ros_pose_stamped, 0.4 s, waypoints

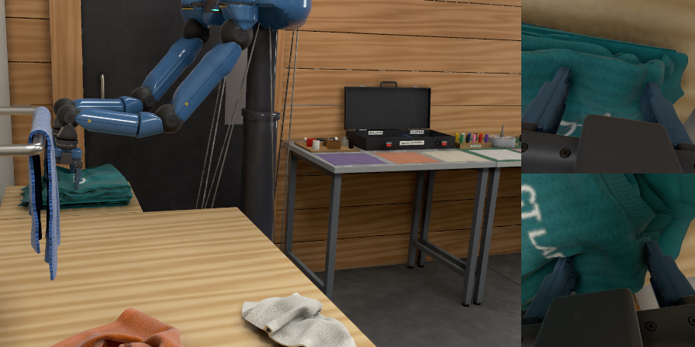R 644 -13 875, 12 -1 -99, 99 -4 12, 76. L 652 179 875, 12 0 -99, 99 -5 12, 76. Base. Camera 844 2135 1384, -40 -88 -23, -91 41 4
right_pose: {position: {x: 0.6445, y: -0.0130, z: 0.8753}, orientation: {x: 0.721, y: 0.690, z: 0.040, w: 0.045}}
right_gripper: {position: 0.0756}
left_pose: {position: {x: 0.6521, y: 0.1790, z: 0.8753}, orientation: {x: 0.722, y: 0.689, z: 0.042, w: 0.042}}
left_gripper: {position: 0.0760}
base: {forward: 0.0000, left: 0.0000, turn_left: 0.000}

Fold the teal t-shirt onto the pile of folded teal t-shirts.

right_pose: {position: {x: 0.6448, y: -0.0129, z: 0.8695}, orientation: {x: 0.721, y: 0.690, z: 0.041, w: 0.045}}
left_pose: {position: {x: 0.6524, y: 0.1791, z: 0.8692}, orientation: {x: 0.722, y: 0.689, z: 0.042, w: 0.042}}
base: {forward: 0.0000, left: 0.0001, turn_left: 0.000}
